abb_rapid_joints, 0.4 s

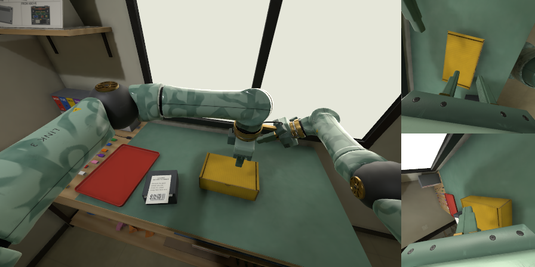R joints 81 4 -16 13 100 -101 27, 679 -104 175, 8 79 -61, 1 -61 -79, 0. L joints 103 8 -94 85 115 -101 18, 519 -20 220, 20 -1 -98, -98 2 -20, 40. Torso joints 314. Base. Head 14 38. Camera 159 21 582, 76 19 -62, 24 -97 0
T_ROB_R: MoveAbsJ [81.4,4.2,-15.8,13.4,99.9,-100.7,27.1], vmax, fine, tool0;
T_ROB_R: g_MoveTo 0.0;
T_ROB_L: MoveAbsJ [102.9,7.7,-94.3,84.8,115.2,-100.9,17.9], vmax, fine, tool0;
T_ROB_L: g_MoveTo 40.2;
Set_torso [313.6];
Set_base [0.0,0.0,0.0];
Set_head [14.0,38.0];

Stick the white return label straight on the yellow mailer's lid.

T_ROB_R: MoveAbsJ [70.5,8.0,-21.8,44.1,96.6,-109.7,50.5], vmax, fine, tool0;
T_ROB_L: MoveAbsJ [104.4,18.8,-102.6,113.0,93.2,-98.4,39.8], vmax, fine, tool0;
T_ROB_L: g_MoveTo 22.2;
